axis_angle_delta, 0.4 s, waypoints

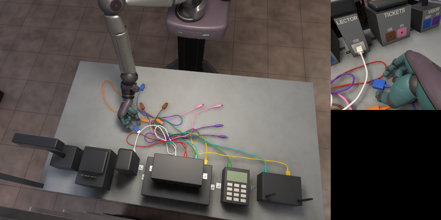R 571 -197 821, 48 52 -71, 76 -64 5, 19, tips 15 23 125, 16 71 126, 6 44 74, -9 40 66, -21 39 59. Base. Camera 942 98 1950, -38 -13 -91, -17 98 -7

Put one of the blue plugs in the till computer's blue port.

position: 0.1 0.2 -0.9; rotation: -0.59 -0.17 -0.79 0.1; gripper: 1.9; thumb: 0.0 0.0 0.0; index: 0.0 0.0 0.0; middle: 0.0 0.0 0.0; ring: 0.0 0.0 -0.1; little: 0.0 0.0 -0.1
base: 0.0 0.0 0.0
